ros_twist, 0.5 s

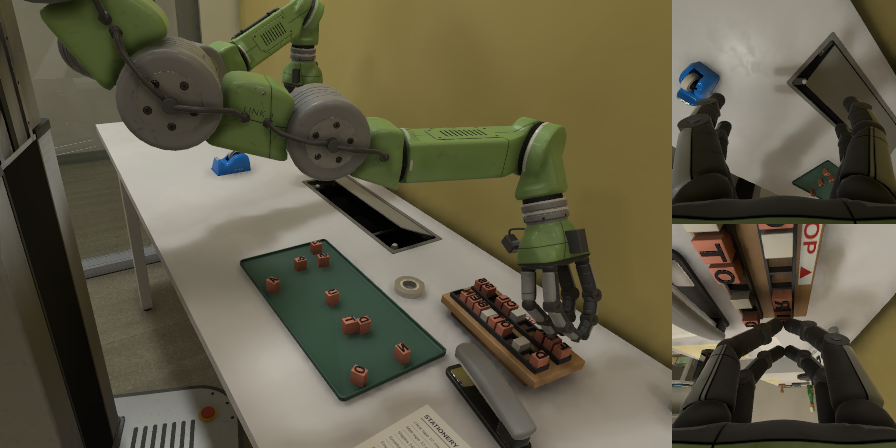R 674 -301 87, 11 -53 -84, 98 21 0, 0, tips 19 -8 146, 18 8 147, -18 7 148, -18 -7 148. L 409 421 162, 0 0 -100, 86 -50 0, 126, tips 18 74 147, 18 -74 147, -18 -74 147, -18 74 147. Base. Camera 233 -717 504, 21 85 -48, 98 -21 6

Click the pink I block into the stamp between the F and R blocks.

right_twist: {linear: {x: -0.009, y: 0.000, z: -0.039}, angular: {x: 0.00, y: 0.00, z: 0.00}}
right_gripper: {position: 0.000}
right_thumb: {thumb_x: 0.000, thumb_y: 0.039, thumb_z: -0.022}
right_index: {index_x: 0.000, index_y: -0.056, index_z: -0.036}
right_middle: {middle_x: 0.000, middle_y: -0.058, middle_z: -0.037}
right_ring: {ring_x: 0.000, ring_y: 0.055, ring_z: -0.037}
left_twist: {linear: {x: -0.001, y: 0.000, z: 0.000}, angular: {x: 0.00, y: 0.00, z: 0.00}}
left_gripper: {position: 0.126}
left_thumb: {thumb_x: 0.000, thumb_y: 0.000, thumb_z: 0.000}
left_index: {index_x: 0.000, index_y: 0.000, index_z: 0.000}
left_middle: {middle_x: 0.000, middle_y: 0.000, middle_z: 0.000}
left_ring: {ring_x: 0.000, ring_y: 0.000, ring_z: 0.000}
cmd_vel: {linear: {x: 0.000, y: 0.000}, angular: {z: 0.000}}
